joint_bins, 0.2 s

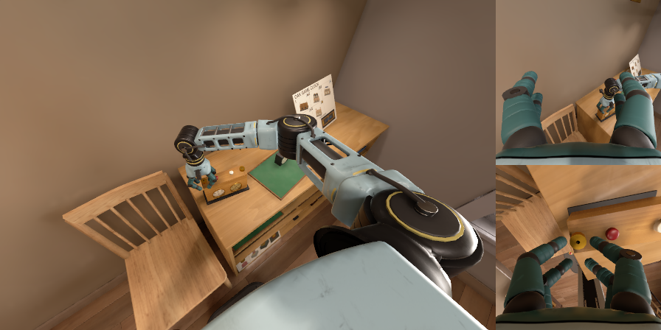R joints 78 25 -92 77 -99 81 -19, 531 -107 133, 0 0 -100, -32 -95 0, 31, tips 19 -24 131, 19 24 131, -19 18 130, -19 -17 129. L joints 25 55 20 141 -98 66 -75, 436 198 561, 79 -60 -14, -61 -79 -1, 112, tips 19 66 131, 19 -66 131, -19 -66 131, -19 66 131. Torso joints 775. Base. Head -33 48. Camera 119 -42 672, 55 -37 -75, -55 -83 0

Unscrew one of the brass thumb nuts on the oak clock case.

127 121 129 119 126 129 209 71 128 128 128 128 128 128 128 128 128 128 127 128 128 128 128 128 128 128 128 255 128 128 128 128 128 128 128 128 128 128 128 128 128 128 128 128 128 128
